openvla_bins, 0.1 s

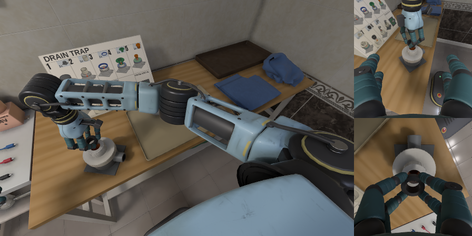R -301 79 503, -1 61 79, -11 78 -61, 17, tips 20 -16 129, 19 17 129, -19 17 130, -19 -17 130. L -429 130 330, 60 -21 77, 73 54 -42, 112, tips 19 66 131, 19 -66 131, -19 -66 131, -19 66 131. Base. Head -32 52. Camera 1388, 0 -62 -78

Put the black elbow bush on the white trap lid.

128 129 129 128 128 128 4 128 128 128 128 128 128 128 128 128 128 128 128 128 128 128 128 128 128 255 128 128 128 128 128 128 128 128 128 128 128 128 128 128 128 128 128
